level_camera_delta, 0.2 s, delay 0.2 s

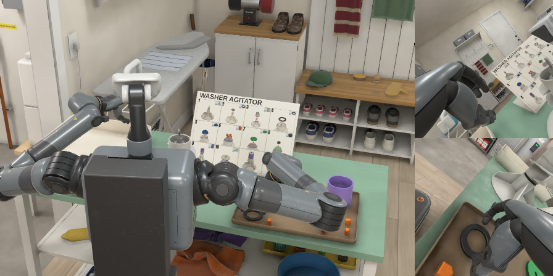R 168 1137 1624, -1 100 1, -94 -2 34, 38, tips 17 9 115, 27 84 117, 6 44 75, -13 40 67. L -272 875 1850, 39 81 43, -55 58 -60, 36, tips 17 -20 123, 26 -73 124, 6 -73 124, -15 -73 121. Base. Camera 1161, 0 46 89, 100 -1 0

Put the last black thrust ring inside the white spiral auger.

R500509499500500500499t500500500i500499500m500500500r500500500 Lt500500500i500500500m500500500r500501500 B500500500
